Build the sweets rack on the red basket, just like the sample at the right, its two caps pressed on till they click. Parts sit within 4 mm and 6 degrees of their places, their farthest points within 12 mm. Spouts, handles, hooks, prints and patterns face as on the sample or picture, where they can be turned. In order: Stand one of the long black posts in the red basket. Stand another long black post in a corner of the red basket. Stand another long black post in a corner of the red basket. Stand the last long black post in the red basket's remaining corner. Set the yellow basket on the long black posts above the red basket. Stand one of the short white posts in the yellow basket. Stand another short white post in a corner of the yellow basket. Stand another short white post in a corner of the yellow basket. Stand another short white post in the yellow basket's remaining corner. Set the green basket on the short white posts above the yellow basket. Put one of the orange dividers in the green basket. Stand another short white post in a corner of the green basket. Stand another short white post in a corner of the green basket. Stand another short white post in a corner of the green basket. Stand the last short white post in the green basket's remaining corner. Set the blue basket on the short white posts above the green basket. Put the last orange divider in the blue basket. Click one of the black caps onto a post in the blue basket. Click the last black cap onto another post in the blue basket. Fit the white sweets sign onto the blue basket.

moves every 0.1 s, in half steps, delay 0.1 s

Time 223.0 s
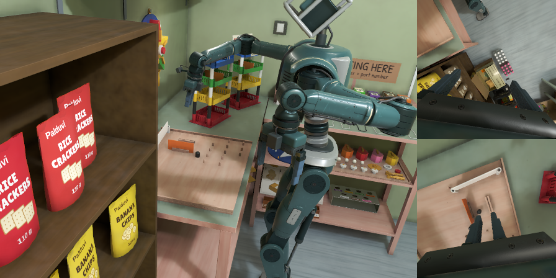C525 R483643635484599504529501596020e546576682 L552619458500600499563500422110e626576466

R481586428500492498500
R483584430500492498500
R485574442500494498500
R489564451498494498500
R492548469
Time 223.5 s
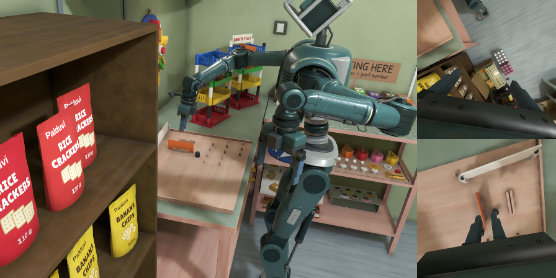C525 R478664618486599503523500597020e540589664 L552619458500600499563500422110e626576466

R497534482
R497516494
R500504498
hold
hold
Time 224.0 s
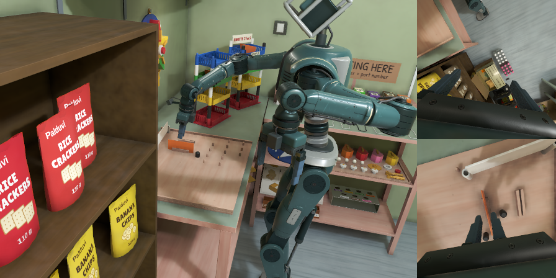C525 R478668615486599502523501597020e540592661 L552619458500600500563500422110e626576466

hold
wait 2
R498520502500500502500
R496540503501500504500
R498552502
R500546500
